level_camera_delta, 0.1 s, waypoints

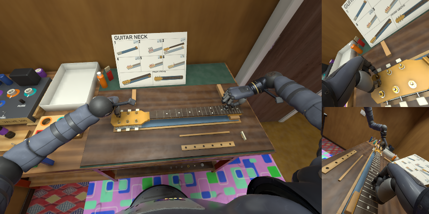R 326 563 403, -32 94 -12, -94 -33 -6, 0, tips 21 44 80, 17 50 125, 6 43 75, -10 40 66, -22 39 60. L -207 571 380, 1 100 0, 21 0 -98, 10, tips 15 -29 124, 15 -64 126, 6 -44 70, -10 -41 62, -22 -40 56. Base. Head -9 54. Camera 1493, 0 81 59, 100 0 0

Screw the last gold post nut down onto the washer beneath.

R500503500500500500501t500500500i499505501m500501500r500500501l499500500 L500501501500470501497t500498500i500505499m500500505r500501504l501501504 B500500500 E504500
